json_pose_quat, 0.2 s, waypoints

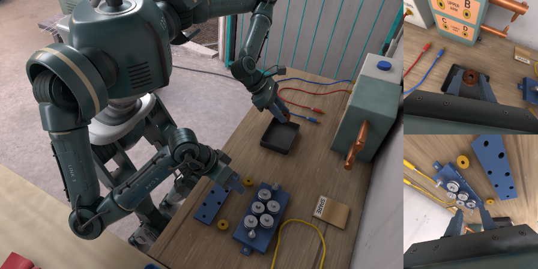R 428 -98 116, 47 35 -81, -86 38 -34, 37. L 439 234 110, 69 14 -71, 19 -98 -1, 35. Base. Camera 596 -517 768, -37 59 -72, 86 52 -2
{"right": {"position": [0.428, -0.098, 0.116], "rotation": [0.305, -0.557, 0.772, 0.003], "gripper": 0.037}, "left": {"position": [0.439, 0.234, 0.110], "rotation": [0.042, -0.920, -0.085, -0.380], "gripper": 0.035}, "base": [0.000, 0.000, 0.000]}

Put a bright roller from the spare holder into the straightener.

{"right": {"position": [0.420, -0.102, 0.115], "rotation": [0.278, -0.381, 0.875, 0.110]}, "left": {"gripper": 0.000}}
